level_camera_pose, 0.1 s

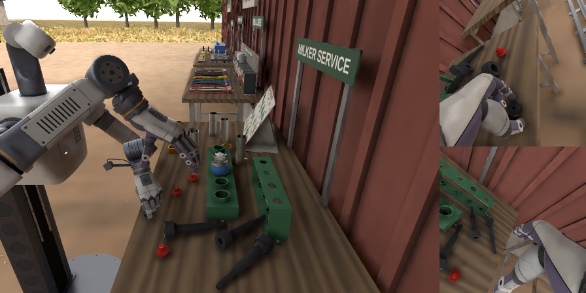R -111 304 548, 0 100 0, 100 0 3, 96, tips 15 -12 123, 21 106 124, 4 106 125, -13 107 122, -28 104 102. L -247 624 770, 0 100 0, -53 0 85, 26, tips 15 -19 124, 15 -75 126, 7 -44 75, -10 -40 66, -21 -39 60. Base. Camera 641, 1 43 90, 100 -1 0
R472576387500600500600500503096t500500500i500500500m500500500r500500500l500500500 L438656443500600500447500585026t500500500i500500500m500500500r500500500l500500500 B500500500

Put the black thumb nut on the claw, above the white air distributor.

L438656443500600500447500585024t500498500i500503500m500500499l499500500
